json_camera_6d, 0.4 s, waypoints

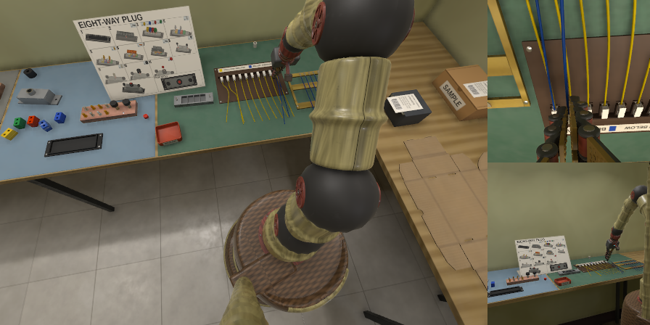R 136 -383 911, -7 -4 100, -99 14 -7, 1. Base. Camera 736, 0 -42 -91
{"arm": {"position": [0.136, -0.383, 0.911], "rotation": [0.140, 0.989, 0.054, -0.987, 0.144, -0.068], "gripper": 0.001}, "base": [0.000, 0.000, 0.000]}

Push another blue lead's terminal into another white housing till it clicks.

{"arm": {"position": [0.136, -0.375, 0.947], "rotation": [0.138, 0.989, 0.056, -0.987, 0.142, -0.070], "gripper": 0.000}, "base": [0.000, 0.000, 0.000]}
